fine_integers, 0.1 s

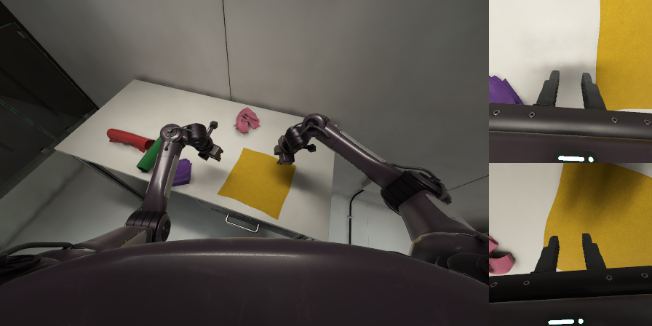R 552 -162 995, 26 9 -96, -97 -1 -26, 32. L 554 132 1000, 22 -13 -97, -50 -87 0, 31. Base. Head 0 58. Camera 125 -4 1641, 53 0 -85, 0 -100 0
55224,-16189,99522,-20627,20196,-1807,3200,55375,13234,99980,29444,-7827,3838,3062,0,0,0,-3,10135

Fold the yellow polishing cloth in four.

55266,-16122,99508,-20639,20201,-1820,3200,55416,13300,99945,29430,-7819,3834,3062,427,-3177,200,-2,10123
